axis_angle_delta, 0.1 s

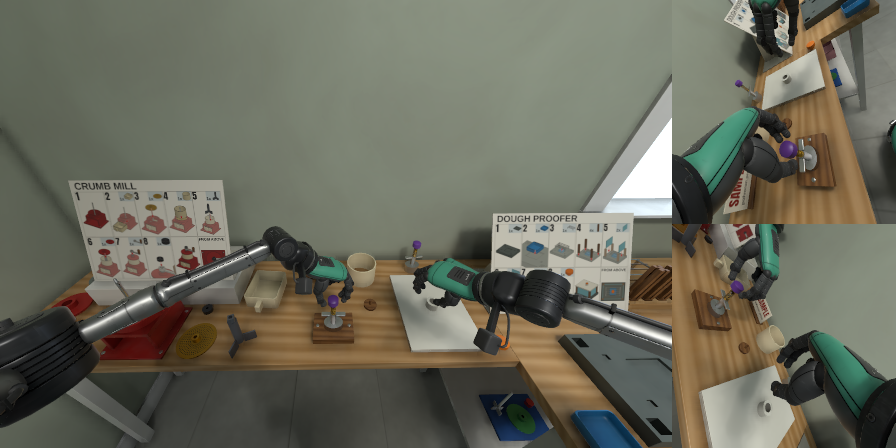R 464 -226 173, 38 0 -93, 69 67 28, 29, tips 15 25 124, 24 69 125, 7 69 126, -9 40 66, -21 39 59. L 485 0 134, -1 0 -100, -36 93 0, 35, tips 15 -21 125, 23 -72 125, 6 -72 125, -10 -41 66, -21 -39 60. Base. Camera 115 -1 596, 84 -1 -54, -1 -100 0

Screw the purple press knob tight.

right position: 0.0 0.0 0.0; gripper: 2.9; thumb: 0.0 -0.1 0.0; index: 0.0 -0.1 0.0; middle: 0.0 0.1 0.0; ring: 0.0 0.0 -0.1; little: 0.0 0.1 0.0
left position: 0.0 0.0 0.0; rotation: 0.00 -0.02 1.00 25.5; gripper: 3.5; thumb: 0.0 0.0 0.0; index: 0.0 0.0 0.0; middle: 0.0 0.0 0.0; little: 0.0 0.0 0.0
base: 0.0 0.0 0.0
